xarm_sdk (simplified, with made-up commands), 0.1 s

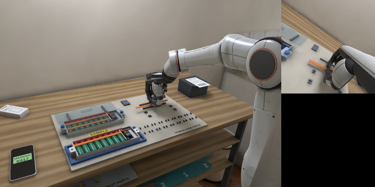R 653 88 850, 2 1 -100, 99 15 2, 0, tips 25 53 154, 26 78 157, 10 63 92, -14 59 82, -31 58 74. Base. Camera -213 385 1360, 86 -23 -45, -24 -97 4
arm.set_servo_cartesian([652.6, 88.3, 850.0, 178.9, -0.2, 98.5])
arm.set_gripper_position(0)
arm.move_thumb(24.5, 52.6, 154.4)
arm.move_index(26.5, 78.0, 157.2)
arm.move_middle(9.5, 63.4, 91.5)
arm.move_ring(-14.5, 59.2, 82.1)
arm.move_little(-30.8, 58.3, 74.3)
base.move(0.0, 0.0, 0.0)

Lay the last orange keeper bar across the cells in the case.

arm.set_servo_cartesian([615.5, 127.9, 858.1, 179.1, -0.2, 98.6])
arm.set_gripper_position(3)
arm.move_thumb(24.8, 56.4, 152.7)
arm.move_index(26.7, 74.6, 155.0)
arm.move_middle(9.5, 63.4, 91.4)
arm.move_ring(-14.7, 59.4, 82.1)
arm.move_little(-29.8, 57.5, 74.7)
base.move(-0.1, -0.1, 0.0)
